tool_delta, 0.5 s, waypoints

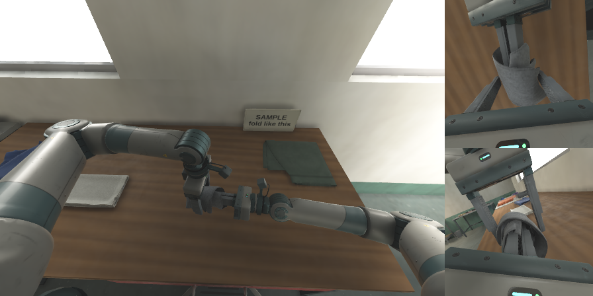R -68 533 281, -98 7 19, 20 49 85, 4. L -70 546 279, 0 100 0, -19 0 -98, 91. Base. Head 2 46. Camera 1445, 0 72 69, 100 0 0

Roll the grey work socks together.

R500500500500500500496 L500502500500500500494 B500500500 E501500
